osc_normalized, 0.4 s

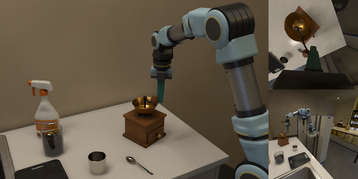R 163 -630 218, 0 -1 -100, -82 58 -1, 0. Camera 763 265 752, -43 -80 -42, -88 47 0

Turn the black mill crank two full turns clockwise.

[0.507, -0.231, 0.006, 0.000, 0.000, 0.000, 1.00]
